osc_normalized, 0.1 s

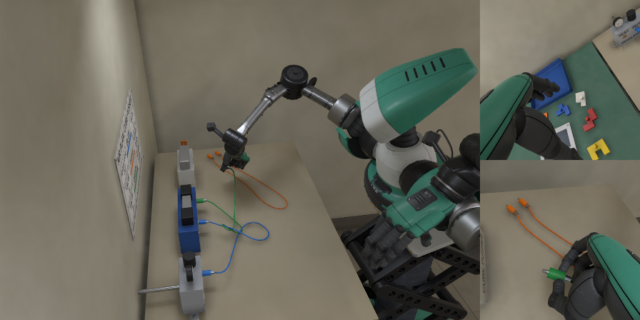R 530 -360 82, 38 -16 -91, -68 -72 -16, 2, tips 18 34 106, 18 59 107, 6 44 63, -10 43 56, -22 42 51. L 357 401 378, 0 0 -100, -100 0 0, 96, tips 15 12 123, 21 -106 124, 4 -106 125, -13 -107 122, -28 -104 102. Base. Camera 752 881 939, -18 -82 -54, -97 23 -3

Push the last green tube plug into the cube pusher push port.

[0.038, -0.038, -0.016, 0.010, -0.008, 0.120, 1.00, 0.000, 0.000, 0.000, 0.000, 0.000, 0.000, 0.000, 0.000, 0.000, 0.000, 0.000, 0.000, 0.000, 0.000, 0.000, 0.000, 0.000, 0.000, 0.000, 0.000, 0.000, -1.00, 0.000, 0.000, 0.000, 0.000, 0.000, 0.000, 0.000, 0.000, 0.000, 0.000, 0.000, 0.000, 0.000, 0.000, 0.000, 0.000, 0.000, 0.000]
